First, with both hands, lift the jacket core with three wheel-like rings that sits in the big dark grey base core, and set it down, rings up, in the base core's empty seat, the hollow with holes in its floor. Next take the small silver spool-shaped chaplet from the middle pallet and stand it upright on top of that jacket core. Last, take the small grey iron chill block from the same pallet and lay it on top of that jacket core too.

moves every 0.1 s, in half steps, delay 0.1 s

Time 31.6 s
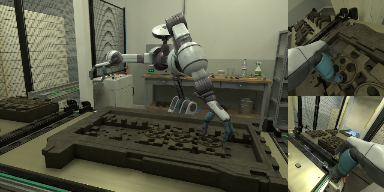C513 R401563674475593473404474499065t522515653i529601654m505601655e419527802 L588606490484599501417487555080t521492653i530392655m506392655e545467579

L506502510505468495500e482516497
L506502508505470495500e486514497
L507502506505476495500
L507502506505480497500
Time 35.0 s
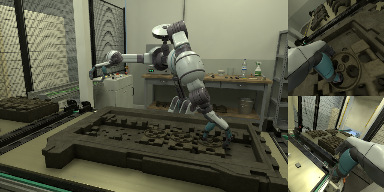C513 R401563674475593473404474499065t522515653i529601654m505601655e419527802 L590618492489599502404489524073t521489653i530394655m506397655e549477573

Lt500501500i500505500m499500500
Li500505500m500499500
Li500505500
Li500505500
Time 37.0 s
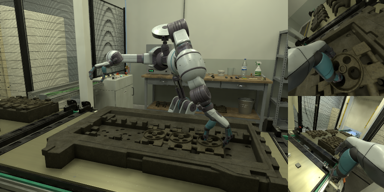C513 R401563673475593473404474499065t522515653i529601654m505601655e419527802 L590615492488599503404488524064t521488653i530405654m506402654e550474573

hold
hold
L508476500499500498500
L504468499497500495500e496484509
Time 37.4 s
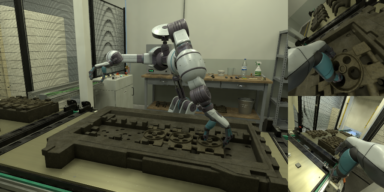C513 R401563673475593473404474499065t522515653i529601654m505601655e419527802 L590615491489599503404488524064t521488653i530405654m506403654e550474574

L502464500497500495500e499480510
L502466500497500495500e504480509
L500470498e504484507
L500462494499502498500e509484504
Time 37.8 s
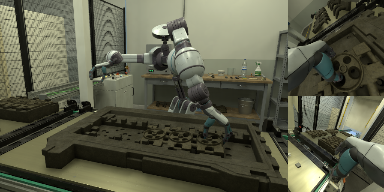C513 R401563673475593473404474499065t522515653i529601654m505601655e419527802 L590611491492600502403492524064t522488653i530405654m506402654e550472575

L498466491e514486502
L499474489498504500500e515492498
Le515498498
Le511496499
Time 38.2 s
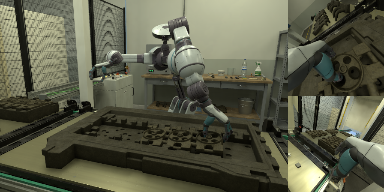C513 R401563673475593473404474499065t522515653i529601654m505601655e419527802 L589609490493600503404492526064t521488653i530405654m506402654e551471575

Le508496500
Le508496500
Le508496500
Le508496500
L502484499e511496499
L503490497e520500493
L506498493e527502490
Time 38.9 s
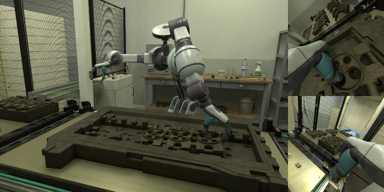C513 R401563673475593473404474499065t522515653i529601654m505601655e419527802 L589610489493600502404492526064t521488653i530405654m506402654e553471575

L508502494499502504500e532502490
L509500496499500506500e532502490
L511504499497500505500e523504491
L513506497497500505500e521506491
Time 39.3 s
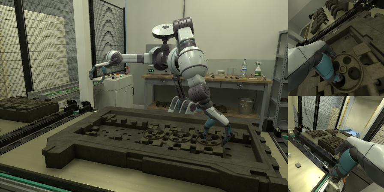C513 R401564673475593473404474499065t522515653i529601654m505601655e419527802 L589613489489599502404489527064t521488653i530406654m506403654e558472573

L514506495e523508489
L516512496499500504500i500512498m500505499e519510490
L517512496499500506500e519512488
L518512494e519512488
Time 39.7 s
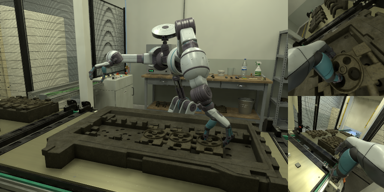C513 R401564674475593473403474499065t522515653i529601654m505601655e419527802 L590615489486599502405486527064t520490653i530407654m506404654e561472572

L521508491
L523508491
Lm500503500
L520506493
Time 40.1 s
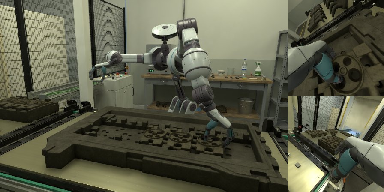C513 R400564674475593473403474499065t522515653i529601654m505601655e419527802 L591615489485599501405485527064t519493653i529411653m506407653e564473571

hold
Li500508499
L518506494
L513508497
L506508500
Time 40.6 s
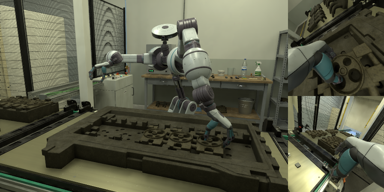C513 R400564674475593473403474499065t522515653i529601654m505601655e419527802 L591615489485599501405485527064t519494653i529411654m506408653e564472571

L501510502
L500510506m500503499
L502508509500498500500i500511498
L504506509t503471497i500513497m500506498
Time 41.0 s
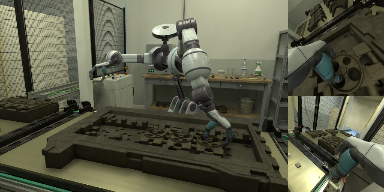C513 R401563674475593473404474499065t522515653i529601654m505601655e419527802 L590616489485599501405485527064t520490653i530408654m506405654e562472572

L506508508
hold
hold
L506510510
L508512510502496499500
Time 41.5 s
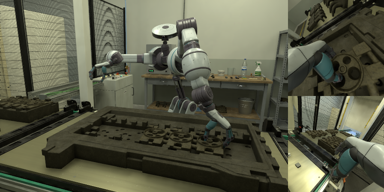C513 R401563674475593473404474499065t522515653i529601654m505601655e419527802 L590616490484599500405485527064t521489653i530407654m506404654e563472572

L507512512
L509512513
hold
hold
L511512505t500473498i499515498m500508499
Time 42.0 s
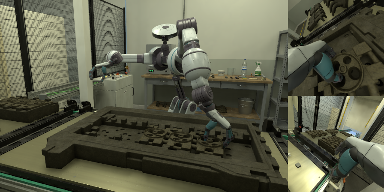C513 R401563674475593473404474499065t522515653i529601654m505601655e419527802 L590616490484599500405484527064t521489653i531407654m506404654e563472572

L512512501
L517512498
L521512497501496496500t501470497i499512498m500506499
L526512494
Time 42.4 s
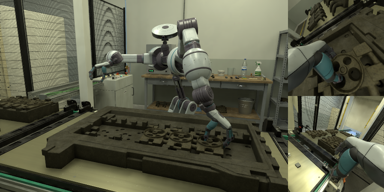C513 R401563674475593473404474499065t522515653i529601654m505601655e419527802 L591616489484599501405484526064t520492653i531410654m506407654e564473571

L531512493t503466496i499508498m500502499
L537510493t504465497
L539510493501496496500
L538510495
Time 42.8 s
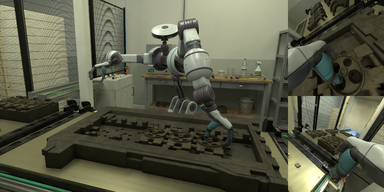C513 R400564674475593473403474499065t522515653i529601654m505601655e419527802 L592616489484599501405484525066t518497653i530414653m506409653e566473571

hold
hold
L517510498
L515510500
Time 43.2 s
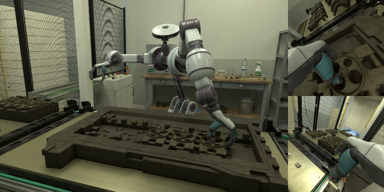C513 R401563674475593473404474499065t522515653i529601654m505601655e419527802 L595616488484599501404484524064t519495653i530412653m506408653e567473570

L512506503500496498500
L508502508500492498500t504466497i500508499
L509498513500490498500t504467497m500504500
L511494515500488498500t504469497i499510498m500505499
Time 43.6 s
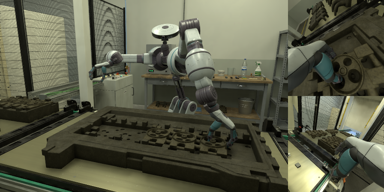C513 R401563673475593473404474499065t522515653i529601654m505601655e419527802 L595616489484599500404485522064t518491653i531410654m506405653e566473571

L513494514500490498500
L514496510500492498500
L520494501502496500500
L529494493502500500500t507471497i499512497m499507498
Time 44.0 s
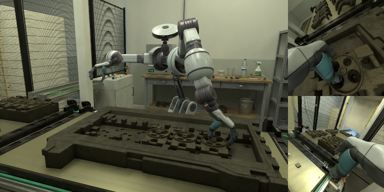C513 R401563673475593473404474499065t522515653i529601654m505601655e419527802 L596616490485599499403485517064t517491653i530409654m506404654e566472571

L538494487500502500500
L545494485500502498500
L552494484
L554494483500500500500
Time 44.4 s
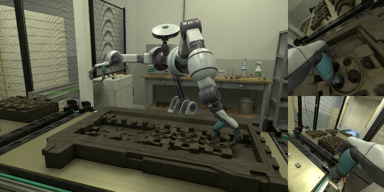C513 R401563673475593473404474499065t522515653i529601654m505601655e419527802 L601616488485599500403485520064t517492653i530410654m506405653e569473570

L555494485
L551492486e523514489
L547492487e519514490
L538492489e521512491
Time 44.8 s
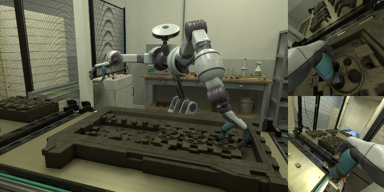C513 R401563673475593473404474499065t522515653i529601654m505601655e419527802 L611616485485599501403485520064t518492653i530410653m506405653e577476568

L531492491e522508493
L524492496
L517492498t507469497i500510498m500505499
hold
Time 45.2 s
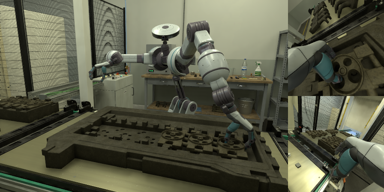C513 R401563673475593473404474499065t522515653i529601654m505601655e419527802 L615616483485599500403485521064t518492653i530410653m506405653e579476568

hold
hold
L500502502t505477499i499509499m500505499
L495502503t502492500i500503500m500502500
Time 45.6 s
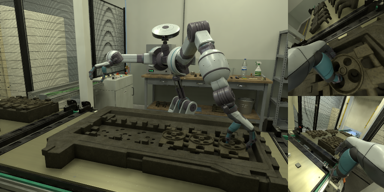C513 R401563673475593473404474499065t522515653i529601654m505601655e419527802 L615616483485599500403485521064t518491653i530409654m506405653e579477568

L495500503t500501500i500501500m500501500
L498500501t500502500i500501500m500501500
L498486501t500502500i500501500m500500499
L497472503t500501500i500500499
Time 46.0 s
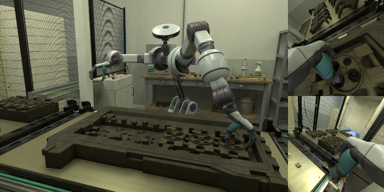C513 R401563673475593473404474499065t522515653i529601654m505601655e419527802 L615616483485599500403486520068t518492653i530406654m506402654e579476568

L498458501t500503500i500499499m500498500
L496454501t501505500i500493500m500492501
L496460501500494498500t502507500i500483501m500487501
L496470499501486494500t502505500m500488500
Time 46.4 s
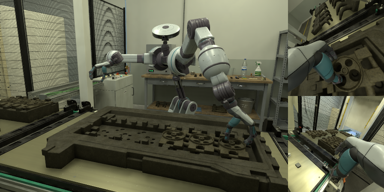C513 R401563674475593473404474499065t522515653i529601654m505601655e419527802 L615609483485599500403485520074t518495653i530403654m506399654e579471571

L493486496502478490500t502501500i500492500m500494500
L490496498504470491500t502498500m500499500
L490500498505468489500t501497500
L488498497503466486500
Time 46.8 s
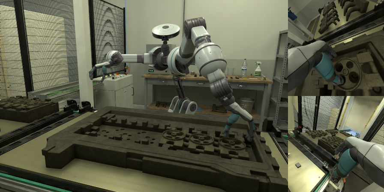C513 R401563673475593473404474499065t522515653i529601654m505601655e419527802 L614604483491600500400491501090t521498653i530388655m506388654e572474570

L490498499503466486500
L488500499505466489500e469546484
L490500498505466489500
L488500497505466487500
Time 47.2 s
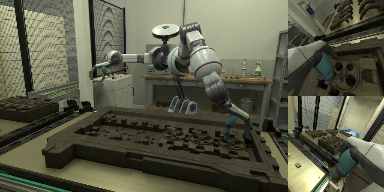C513 R401563674475593473404474499065t522515653i529601654m505601655e419527802 L612604483501600501403501475088t521496653i530388655m506388654e565483566

L490500498505468489500
L492500498503470488500
L495500497502474490500
L495500497504480493500
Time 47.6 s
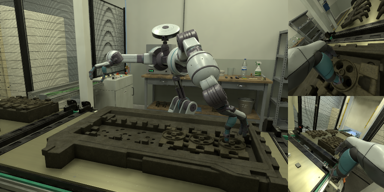C513 R401563674475593473404474499065t522515653i529601654m505601655e419527802 L610603482509599505413510453088t521496653i530388655m506388654e563494563

L496502499503486497500
L498500500500490498500
L500500500500494498500
hold
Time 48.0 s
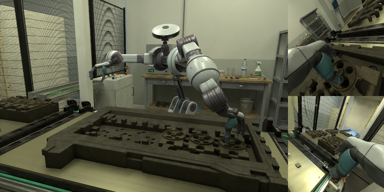C513 R401563673475593473404474499065t522515653i529601654m505601655e419527802 L609603482512599507418514444088t521496653i530388655m506388654e563498562

hold
hold
L502510500
L503520503
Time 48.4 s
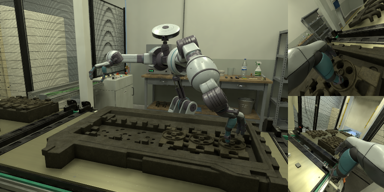C513 R401563674475593473404474499065t522515653i529601654m505601655e419527802 L609604482512599508418514444088t521496653i530388655m506388654e564499562

L503526503
L502524500
L500522500
L500520500
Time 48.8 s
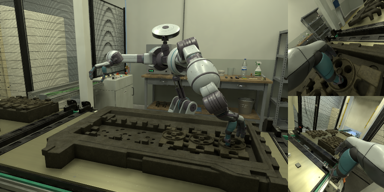C513 R401563674475593473404474499065t522515653i529601654m505601655e419527802 L610609483512599508418514444088t521496653i530388655m506388654e564503561

L500518500
L500516500
L500514500
hold
